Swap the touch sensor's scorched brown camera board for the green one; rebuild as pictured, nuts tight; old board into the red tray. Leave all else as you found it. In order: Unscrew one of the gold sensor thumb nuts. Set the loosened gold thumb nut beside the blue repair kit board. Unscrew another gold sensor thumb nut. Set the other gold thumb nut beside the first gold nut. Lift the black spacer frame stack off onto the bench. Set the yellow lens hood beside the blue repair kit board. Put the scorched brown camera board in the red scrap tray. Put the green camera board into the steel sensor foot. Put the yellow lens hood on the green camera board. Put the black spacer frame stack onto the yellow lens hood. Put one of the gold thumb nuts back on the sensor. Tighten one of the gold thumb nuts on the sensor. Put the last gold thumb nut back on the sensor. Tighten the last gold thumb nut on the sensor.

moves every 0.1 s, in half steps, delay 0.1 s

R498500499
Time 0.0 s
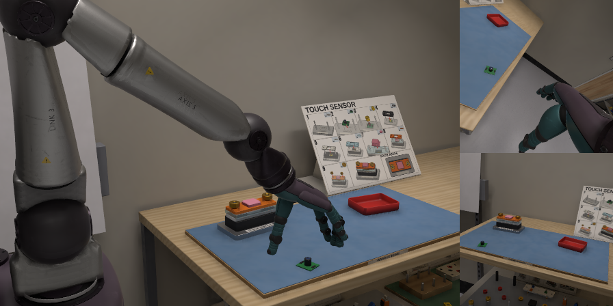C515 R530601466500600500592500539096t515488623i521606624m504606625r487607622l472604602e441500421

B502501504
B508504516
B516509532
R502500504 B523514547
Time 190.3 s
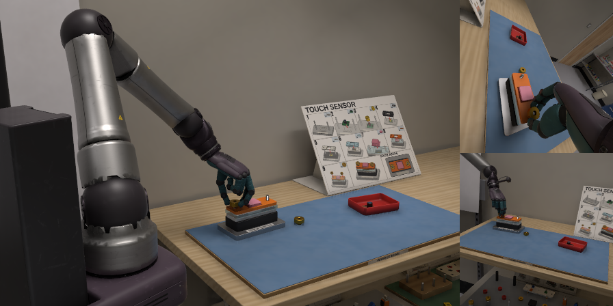C515 R501619568500600501594500465020t515528624i523564625m506564625r490542556l478542551e429515519

R500500497499638502500
R500500497499638502500
R500500497499620502500
R500498497500594503500
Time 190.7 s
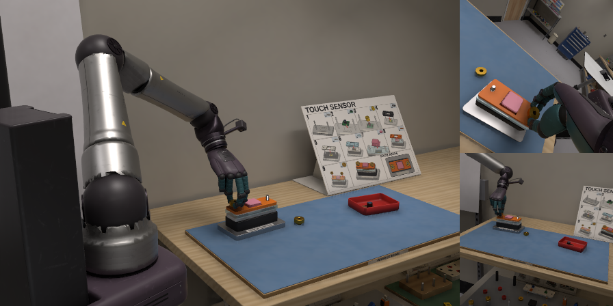C515 R501619568501600500540500408020t515529624i523564625m505564625r490543556l478542551e433528534

R500498497500560503500
Rt502518495i499489497m500493498
Rt502513497i499491498m500496499
Rt502513496
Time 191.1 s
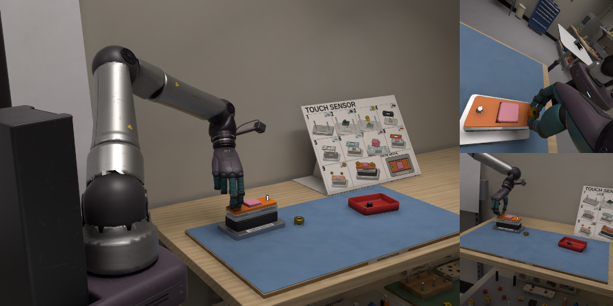C515 R501619568501600500515500401020t515529624i524564625m505564625r490543556l478542551e437531537

Rm500495498
hold
R500498497500496500500t501508498i499494498m500497499
R500498497500486500500t500501500i500499500m500499500
R500498497500468500500t500498500i500502500m500502500
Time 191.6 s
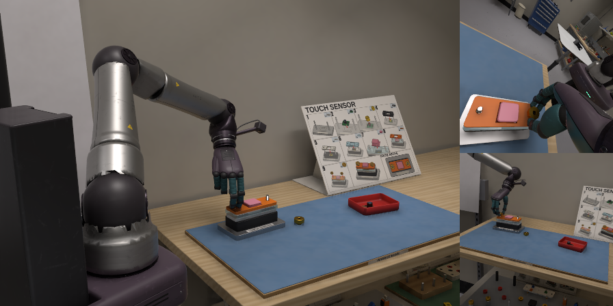C515 R501619568500600500518500402022t515528624i524565626m506564625r490543556l478542551e437531537

R500500497500444500500t500496500i500504500m500504500
R500500497500418500500t500496500i500505500m500505500
R500498497500394500500
R500496497500376500500t500499500r500498502l500499501
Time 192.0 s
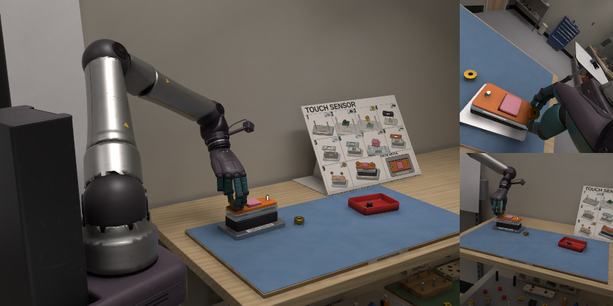C515 R501619568500600500550500413030t515524624i524569626m506568626r490543556l478542551e433527534

R501496496500368500500r500499504l501498505
R500498497501366498500l500499503
R500500497501364498500i500499499r500499507l500499502
R498500496501364498500r500499505l501498503
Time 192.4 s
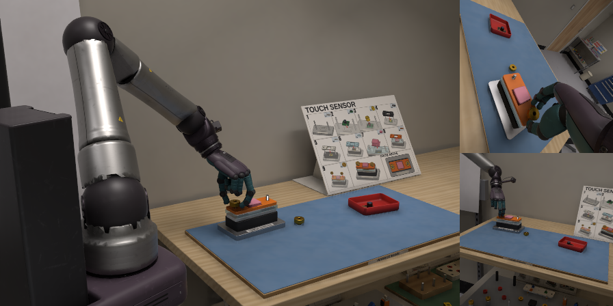C515 R502619568500600500598500482031t515524624i524570626m506570626r490541561l478540555e429513516

R498498496500364500500r500499504
R497498495501376498500m501500500r500500502l501499503
R498498496503406500500
R498498496503434500500r500500501
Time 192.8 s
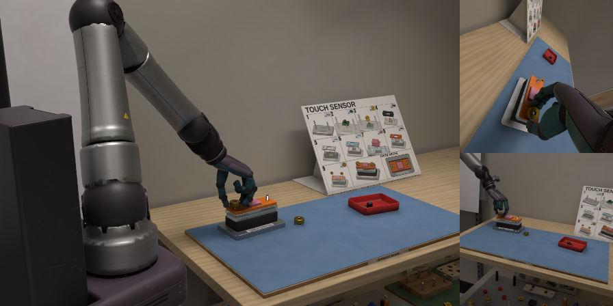C515 R501619568500600499585501553031t515523624i524569625m506569626r490540566l479538558e440504504

R500498497503452500500l500501501
R501496498501458498500
R503498497500460500500
R503498497502460501500l500500501
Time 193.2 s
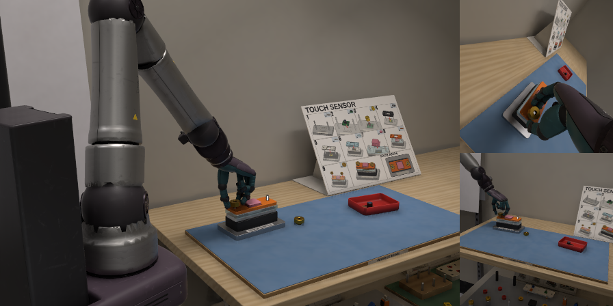C515 R501619568500600499567500574031t515523624i524569625m507569626r490540566l479539559e451501498

R501498496502462501500
R501496496502462501500e577498458
R500496497500464500500
R501498498500464500500
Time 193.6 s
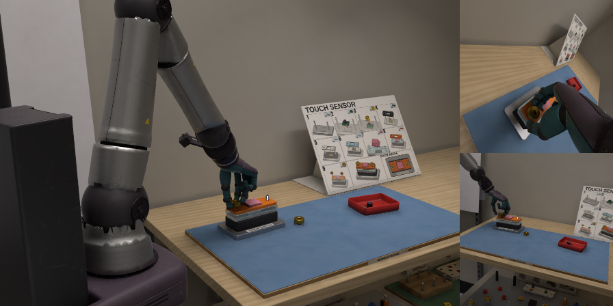C515 R501619568500600499550501587031t515523624i524569625m507569626r490540566l478539560e464500491

R501498498500462500500
R500498497502464501500
R500496497502464501500
R500498497502460501500
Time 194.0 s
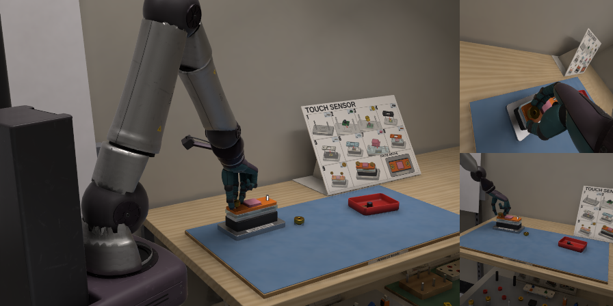C515 R501619568500600499529501596031t515523624i524569625m507569626r490540566l478539560e478503483

R501498498502446501500e615546437
R501498498502430501500
R501496498502416501500
R501496498503398500500
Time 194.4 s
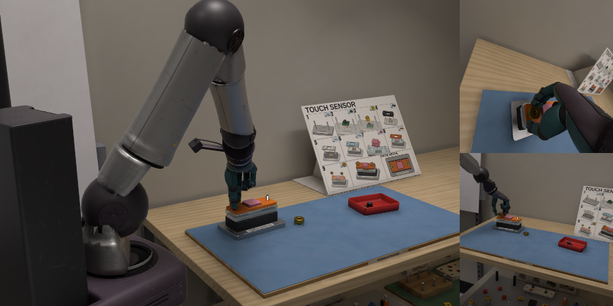C515 R501620568500600499499501600031t515523624i524569625m507569626r490540566l478539560e493509475

R501496498503382500500
R501496498502370501500
R501498498502366501500
R500500497499364502500
